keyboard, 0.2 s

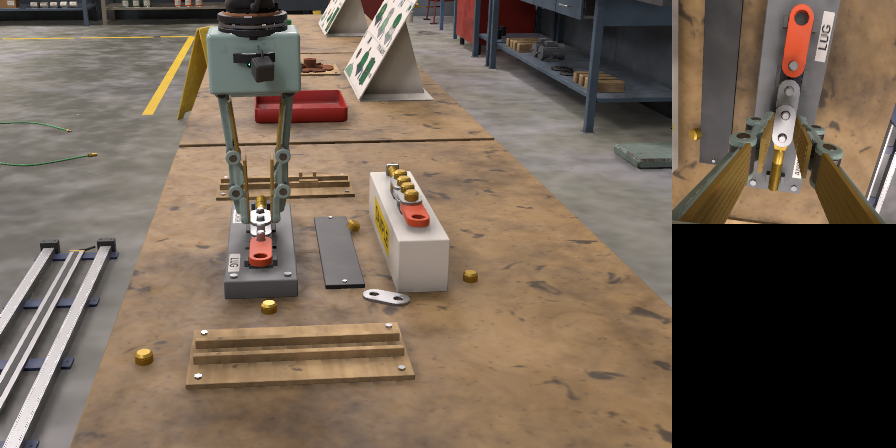R -107 380 1141, 1 100 1, -100 1 -10, 29. Camera 1303, 0 34 94, 100 0 0

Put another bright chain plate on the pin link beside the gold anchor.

> f1 z10
